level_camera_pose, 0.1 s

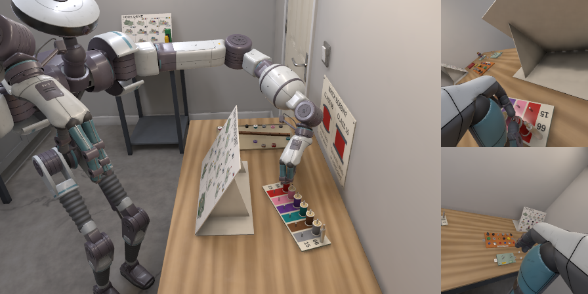R -295 374 576, 1 100 0, 77 0 -64, 119, tips 21 -14 152, 30 130 154, 6 130 155. L 213 786 1006, -2 100 -5, 47 6 88, 3, tips 24 -41 133, 27 -74 135, 8 -55 84. Base. Camera 1643, -2 53 85, 100 4 0
R426593394501600500577500436119t500500500i500500500m500500500 L553697501498600495547506588003t500500500i500500500m500500500 B500500500

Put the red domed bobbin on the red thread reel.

R426594394 L553697501498600495547506588004t500501500i500499500m500500499
